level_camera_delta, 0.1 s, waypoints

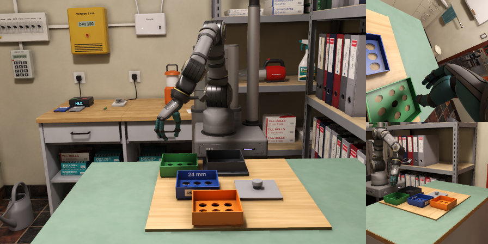R -50 327 1108, 6 99 16, -91 12 -40, 25, tips 13 20 105, 18 57 106, 3 58 105. Base. Camera 467, -1 25 97, 100 3 0

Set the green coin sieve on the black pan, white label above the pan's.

R467554520505543498492t500504499i500497499m500498500 B501500500
